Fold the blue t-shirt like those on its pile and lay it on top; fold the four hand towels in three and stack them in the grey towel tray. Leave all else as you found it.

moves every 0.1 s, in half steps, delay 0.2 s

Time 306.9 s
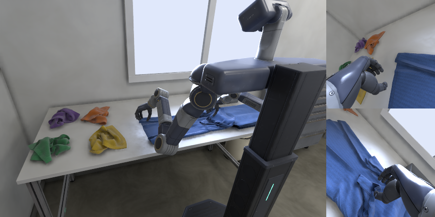C527 R589647528495600506440492580034t515522624i521571625m504571625r487572621l472574609e675625476 L472647507495600502590505457032t515477624i521430625m504429625r488429621l473427609e501629425

R493496468500510500500 L477504558500472498500
R494498470500510500500 L481506552500474500500
R496498474500506498500 L485506540500478500500
R498498480500504498500 L488506528502484500500
L494504514502492500500e494486518
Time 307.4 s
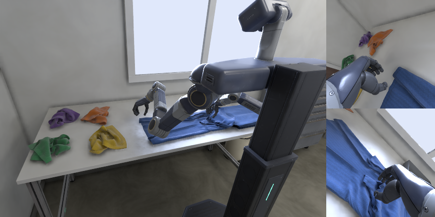C527 R587646521496600507448492585034t515522624i521571625m504571625r487572621l472574609e672629472 L465648523497600500598503482032t515477624i521430625m504429625r488429621l473427609e497620443

R500500494 L498500502
hold
hold
hold
hold
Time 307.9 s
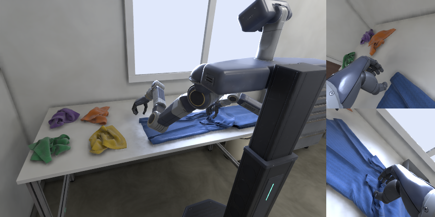C527 R586646519496600507449492586034t515522624i521571625m504571625r487572621l472574609e671629472 L464649526497600501599503487032t515477624i521430625m504429625r488429621l473427609e496618445

R502500498
R502502498
hold
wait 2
R502500496500506500500 L500498500500496500500
R502502494500514502500 L498500500500492500500
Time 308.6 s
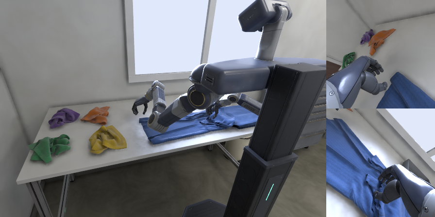C527 R586647519496600507449492585034t515522624i521571625m504571625r487572621l472574609e671629472 L464649526497600501599503487032t515477624i521430625m504429625r488429621l473427609e496618445

R502504494502520502500 L496500502500488500500
R504508494502526500500 L496502502500486500500
R502514492500528500500 L494508502500484500500
R502518490500530500500 L494512504500482500500
R502520490502532500500 L496512504500480500500
